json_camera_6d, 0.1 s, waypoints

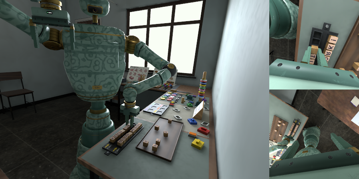R -304 -168 491, -4 97 25, -96 3 -27, 110. L -32 213 789, -3 97 25, 87 15 -48, 21. Base. Camera 437, 4 -97 -24
{"right": {"position": [-0.304, -0.168, 0.491], "rotation": [0.270, 0.248, -0.930, -0.962, 0.030, -0.272], "gripper": 0.110}, "left": {"position": [-0.032, 0.213, 0.789], "rotation": [0.499, -0.205, 0.842, 0.866, 0.151, -0.477], "gripper": 0.021}, "base": [0.000, 0.000, 0.000]}

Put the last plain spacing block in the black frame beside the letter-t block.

{"right": {"position": [-0.303, -0.168, 0.491], "rotation": [0.271, 0.245, -0.931, -0.962, 0.030, -0.273], "gripper": 0.110}, "left": {"position": [-0.032, 0.217, 0.789], "rotation": [0.492, -0.201, 0.847, 0.870, 0.148, -0.471], "gripper": 0.011}, "base": [0.000, 0.000, -0.001]}
